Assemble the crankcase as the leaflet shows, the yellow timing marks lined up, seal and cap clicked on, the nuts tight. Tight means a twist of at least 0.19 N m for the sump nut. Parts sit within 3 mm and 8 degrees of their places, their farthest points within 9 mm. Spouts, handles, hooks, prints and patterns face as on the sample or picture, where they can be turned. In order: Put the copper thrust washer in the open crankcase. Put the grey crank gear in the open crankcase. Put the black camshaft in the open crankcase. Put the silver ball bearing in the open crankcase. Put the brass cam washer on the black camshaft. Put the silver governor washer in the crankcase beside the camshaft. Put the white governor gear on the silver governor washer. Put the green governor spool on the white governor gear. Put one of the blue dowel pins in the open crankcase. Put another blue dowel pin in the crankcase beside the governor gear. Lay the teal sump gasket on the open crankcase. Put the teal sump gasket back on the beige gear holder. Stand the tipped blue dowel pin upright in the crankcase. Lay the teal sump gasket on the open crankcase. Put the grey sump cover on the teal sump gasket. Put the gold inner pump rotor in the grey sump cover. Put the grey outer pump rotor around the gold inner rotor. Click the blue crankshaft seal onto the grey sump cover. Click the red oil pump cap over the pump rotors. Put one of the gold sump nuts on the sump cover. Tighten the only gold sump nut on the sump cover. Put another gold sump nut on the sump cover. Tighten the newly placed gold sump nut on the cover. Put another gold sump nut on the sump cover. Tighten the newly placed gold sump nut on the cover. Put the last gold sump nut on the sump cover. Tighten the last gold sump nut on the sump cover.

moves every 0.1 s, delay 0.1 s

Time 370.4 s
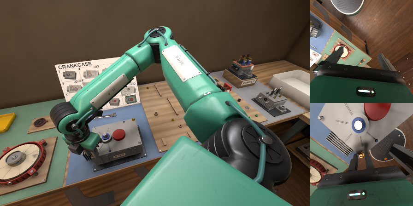C542 R442630320501600501598499480022e507545377 L372548243500600500434500425110e381510152 E451542

R502500500500444500500e498502499
R501499500500445500500
R501499500500445500500
R501499500499445500500e500502500
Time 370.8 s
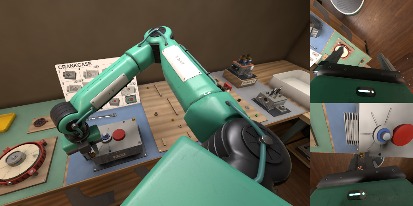C542 R442630320501600501576498565022e508546377 L372548244500600500434500425110e381510152 E451542

R501499500499444500500
R501499500500444500500
R501499500500444500500e498501499
R501499500500444500500
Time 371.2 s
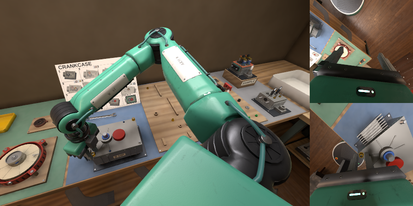C542 R442630320501600501506499600022e508546377 L372548244500600500434500425110e381510152 E451542

R501499500499445500500
R502499499499445500500e499502499
R502499500500444500500
R501500500500444500500
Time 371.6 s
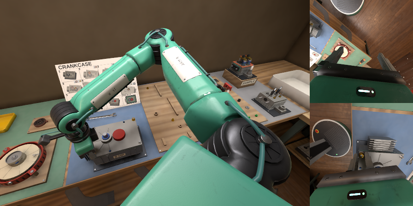C542 R442630320501600501432500574022e508547377 L372548243500600500434500425110e381510152 E451542

R501499500499444499500e499502500
R501499500499444499500
R501499500500444500500
R502500500500445500500e500501500
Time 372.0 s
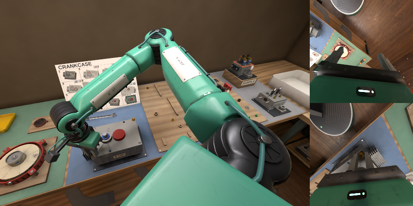C542 R441630320501600501400501501022e508548377 L372548244500600500434500425110e381510152 E451542

R502500500500445500500
R501499500499445500500
R501499500499444500500e500500500
R501499500500444500500
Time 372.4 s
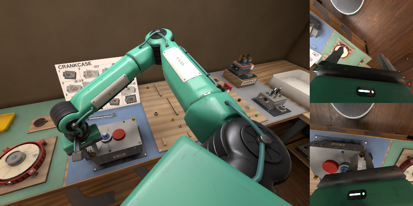C542 R442630320501600501429501429022e508548378 L372548243500600500434500425110e381510152 E451542

R501499499500444500500
R501500499500448499500
R501499500500467500500
R501499500500487500500
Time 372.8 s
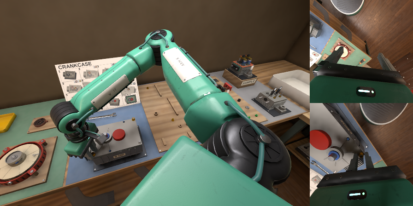C542 R442630320501600501491501400022e508548378 L372548244500600500434500425110e381510152 E451542

hold
hold
R501499500500501500478
hold
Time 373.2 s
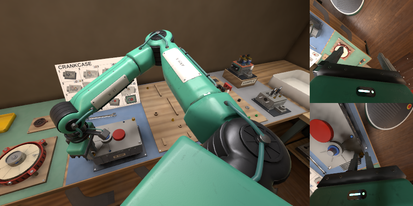C542 R442630320501600501502501400022e508549378 L372548244500600500434500425110e381510152 E451542

hold
hold
R501499500500503500500
R501499500500522501500e498497498
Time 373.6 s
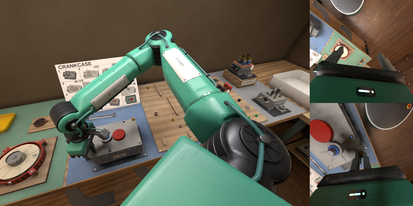C542 R442630320502600501500501400012e508549378 L372548243500600500434500425110e381510152 E451542

R501499500501543501500
R501499500501553501500
R501499500500555500500e500500500
R501499500500556500500
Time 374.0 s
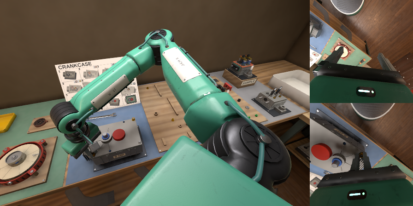C542 R442630320501600501445501417012e508548378 L372548244500600500434500425110e381510152 E451542

R501499500501556500500
R501499500501556501500e500499500
R501499500501555501500
R501499500501555500500
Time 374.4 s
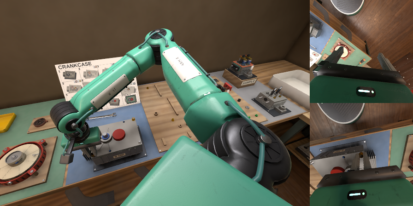C542 R442630320501600501400501492012e508547377 L372548244500600500434500425110e381510152 E451542

R501499500501556500500e499499500
R501499500501556500500
R501499500501556500500e498497499
R502499500501556501500
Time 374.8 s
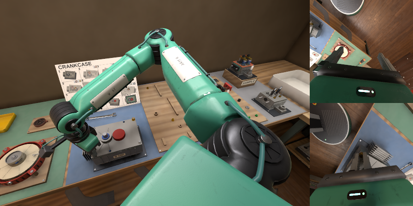C542 R441630320501600501426501567012e508547377 L372548244500600500434500425110e381510152 E451542

R502499500501555501500
R502499500501556500500e498499499
R502499500500555500500
R502499500501556500500
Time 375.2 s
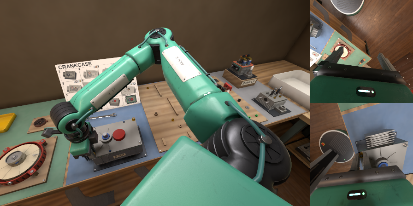C542 R442631320501600501496499600012e508547377 L372548243500600500434500425110e381510152 E451542

R502499500501556500500e500498500
R502499499501556500500
R502499499501556500500
R502499499501555501500e498500499
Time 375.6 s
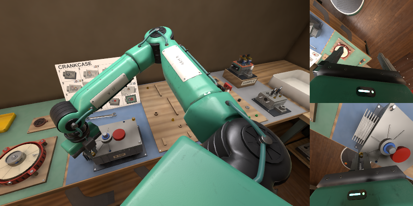C542 R442630320501600501570499572012e508546377 L372548243500600500434500425110e381510152 E451542

R502499499501555501500
R502499499500556500500e499496499
R502499499500556500500
R501499499500556500500
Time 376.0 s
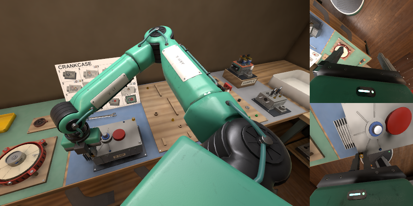C542 R442630320501600501600499499012e508545377 L372548243500600500434500425110e381510152 E451542

R501499499500552500500
R501499499500533500500
R501499499500513500500
hold
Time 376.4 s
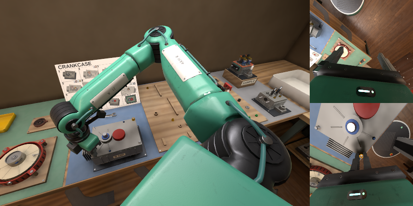C542 R441630320501600501588500452012e507545377 L372548243500600500434500425110e381510152 E451542

hold
R501499499500499500510
hold
hold
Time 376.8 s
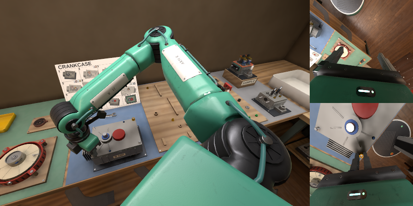C542 R441630320501600501588500452022e507545377 L372548243500600500434500425110e381510152 E451542

hold
R501500500500497500500
R502500500500478500500e500498500
R502499500500457500500
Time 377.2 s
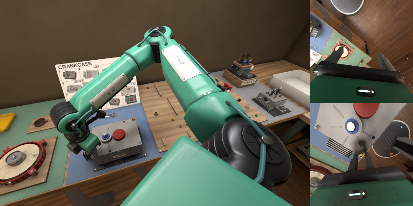C542 R441630320501600501590499456022e507545377 L372548244500600500434500425110e381510152 E451542

R501499500500446500500
R501499500499444500500
R501500500499445500500e501501501
R501499500500445500500
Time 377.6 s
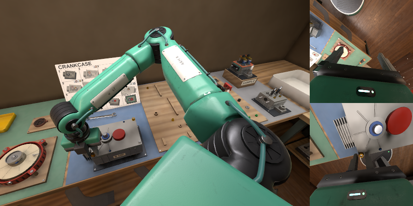C542 R442630320501600501595499531022e508546377 L372548244500600500434500425110e381510152 E451542

R501499500500444500500
R501499500500444500500e501502501
R501499500499444500500
R501499500500444500500
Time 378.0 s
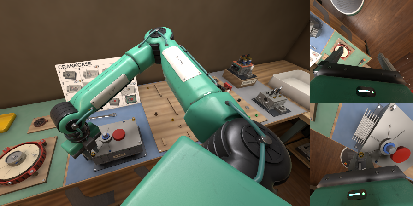C542 R442630320501600501535499594022e508546377 L372548243500600500434500425110e381510152 E451542

R501500500500445500500e499501500
R501499500500444500500
R501499500499444500500
R501499500499444499500e501501501
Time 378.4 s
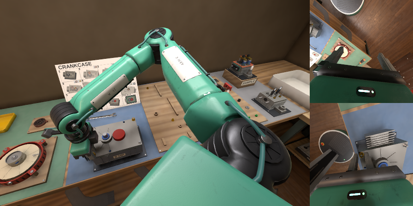C542 R441630320501600501457499590022e508547377 L372548244500600500434500425110e381510152 E451542

R501500500500444499500
R501500499500444500500
R502499499499444500500e500501500
R502499500499445500500
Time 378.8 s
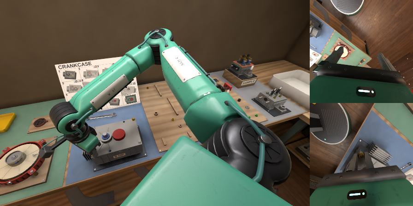C542 R442630320501600501405501531022e508547377 L372548244500600500434500425110e381510152 E451542

R501499500500444500500
R501500500500444500500e498501499
R501500500500445499500
R501499500499444499500
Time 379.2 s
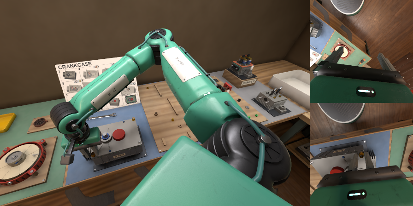C542 R442631320501600501412502453022e508547377 L372548244500600500434500425110e381510152 E451542

R501499500499444500500e500502500
R502499500499445500500
R502499500500445500500
R501500500500448500500e498501499
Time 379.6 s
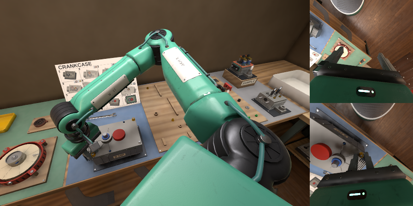C542 R442631320501600501472501404022e508548378 L372548244500600500434500425110e381510152 E451542

R501499500500466500500
R501499500
hold
hold
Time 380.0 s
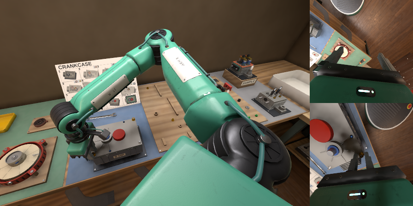C542 R442631320501600501502501400022e508548377 L372548244500600500434500425110e381510152 E451542

R501499500500500500500
R501499500500500500478
hold
hold
hold
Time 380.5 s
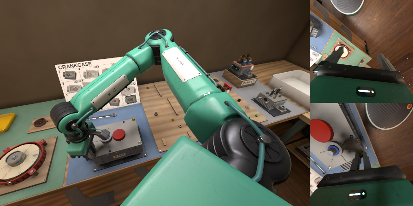C542 R442630320501600501502501400012e508548377 L372548244500600500434500425110e381510152 E451542

R501499500500504500500
R501499500500522500500
R501500500500543501500
R501500500501553501500e500498500
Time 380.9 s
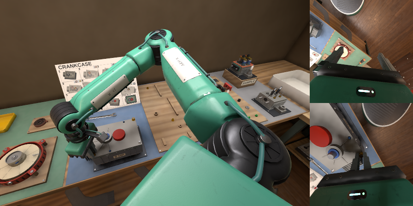C542 R442631320501600501481501402012e508548377 L372548244500600500434500425110e381510152 E451542

R501500500501555500500
R501500500501556500500
R501500500500556500500
R501500500500555501500e499498499
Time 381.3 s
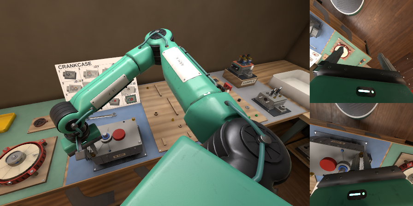C542 R441630320501600501416502445012e508548377 L372548244500600500434500425110e381510152 E451542

R501500500501556501500
R501500500501555500500
R501500500501555500500
R501500500501556501500e498499499
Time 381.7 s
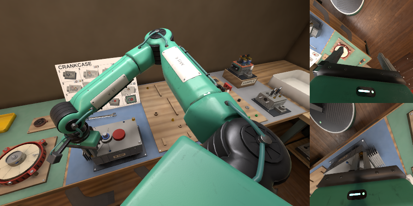C542 R441631320501600501405501531012e508547377 L372548244500600500434500425110e381510152 E451542

R501500500501556501500
R501500500501556501500
R501500500500556501500e499500499
R502500500500556501500
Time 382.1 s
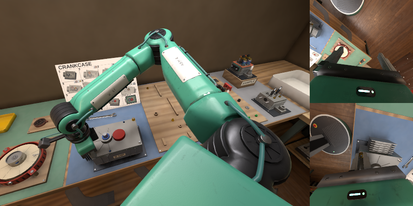C542 R441631320501600501457500590012e508547377 L372548244500600500434500425110e381510152 E451542

R502500500501555500500
R502500500501556500500
R502500500501556500500e498498499
R501500499501556500500
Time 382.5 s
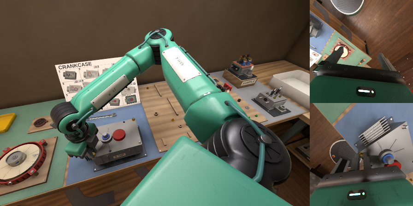C542 R442631320501600501536499593012e508547377 L372548243500600500434500425110e381510152 E451542

R501500499501555500500
R501500499501555501500e498500499
R502500499501556501500
R502500499500556500500e499498499
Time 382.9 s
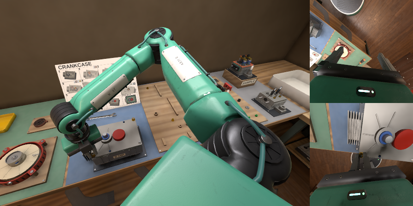C542 R441631320501600501592499540012e507546377 L372548243500600500434500425110e381510152 E451542

R502500499500556500500
R501500499500555500500
R501500499500552500500
R501500499500534500500
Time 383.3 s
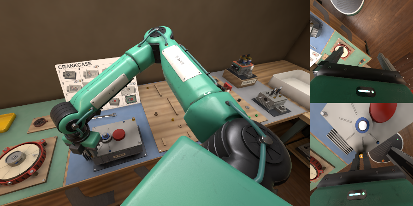C542 R441631320501600501593499463012e507546377 L372548243500600500434500425110e381510152 E451542

hold
hold
hold
R501500499500500500510
hold
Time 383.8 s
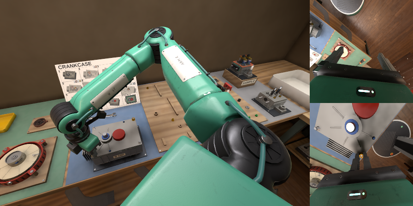C542 R441631320501600501588500452012e507546377 L372548243500600500434500425110e381510152 E451542

hold
R501499500
R501499500500487500500e500497500
R501499500500466500500
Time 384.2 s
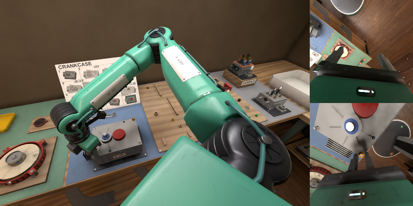C542 R442631320501600501588499453022e507546377 L372548244500600500434500425110e381510152 E451542

R501499500500451500500
R502499500499445500500e500502500
R502499500499444500500
R501499500500444500500
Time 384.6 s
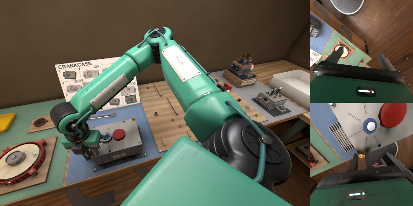C542 R442631320501600501598499521022e508546377 L372548244500600500434500425110e381510152 E451542

R501500500500444500500e499501500
R501499500500444500500
R501499500499444500500
R501499500499445500500
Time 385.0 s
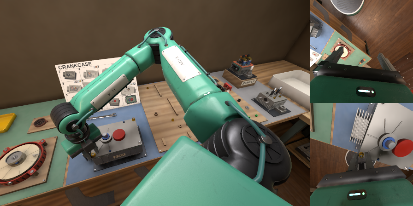C542 R442631320501600501552498585022e508547377 L372548244500600500434500425110e381510152 E451542

R501499500500445500500e500499500
R501500500500444500500
R501500500500444500500
R501499500499444500500e500502500
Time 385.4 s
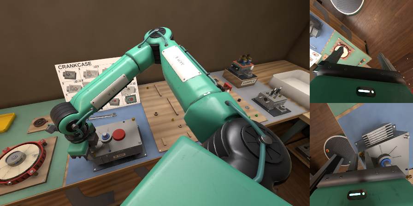C542 R442631320501600501475499597022e508547377 L372548243500600500434500425110e381510152 E451542

R502499500499445499500
R501499500500444500500
R501499499500444500500e499501500
R501500500499444500500
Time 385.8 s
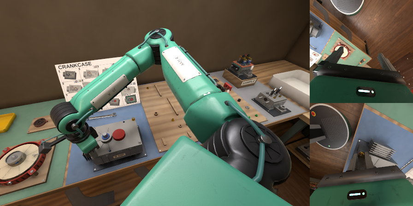C542 R441631320501600501413500549022e508547377 L372548244500600500434500425110e381510152 E451542

R501500500499445499500
R502500500500444500500e500499500
R502499500500444500500
R501499500500444500500
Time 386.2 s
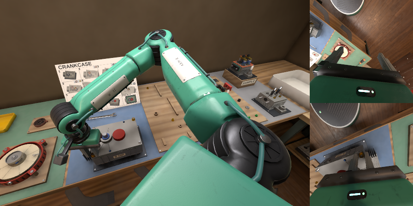C542 R442631320501600501404501471022e508547377 L372548243500600500434500425110e381510152 E451542

R501499500499445499500
R501499500499444499500e499501500
R501499500500444500500
R501499500500444500500
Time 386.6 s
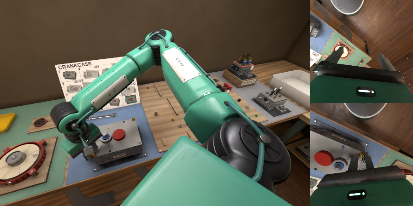C542 R442631320501600501454501411022e508548377 L372548244500600500434500425110e381510152 E451542

R502500500500456500500e500501500
R501499500500478500500
hold
hold
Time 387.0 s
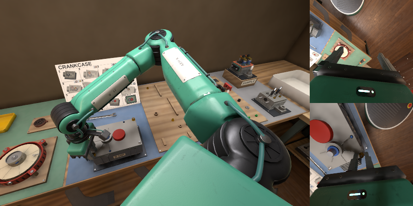C542 R442631320501600501503501400022e508548377 L372548243500600500434500425110e381510152 E451542

hold
R501500500500500500478
hold
hold
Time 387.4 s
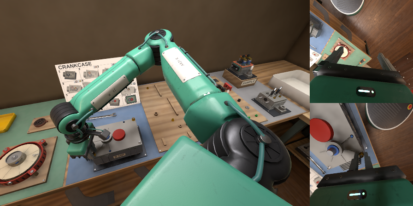C542 R441631320501600501503501400012e508548377 L372548244500600500434500425110e381510152 E451542

hold
R501499500500513500500
R501499500500534500500
R501500500500549501500e499499499
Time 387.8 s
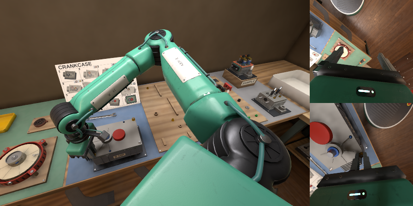C542 R441631320501600501490501400012e508548377 L372548244500600500434500425110e381510152 E451542

R501500500501555501500
R501500500501556501500
R501500500500556500500
R501500500500556500500e500498500
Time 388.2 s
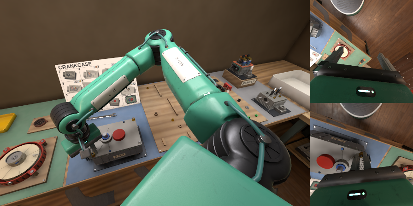C542 R441631320501600501417501445012e508548378 L372548244500600500434500425110e381510152 E451542

R501500500501555501500
R501500500501556501500
R501500500501556500500
R501500500500556500500e498500499
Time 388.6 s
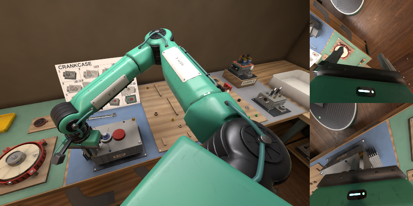C542 R441631320501600501402501522012e508548377 L372548244500600500434500425110e381510152 E451542

R501500500501556501500
R501500500501556501500
R501500500501556501500e500499500
R501500500500556500500
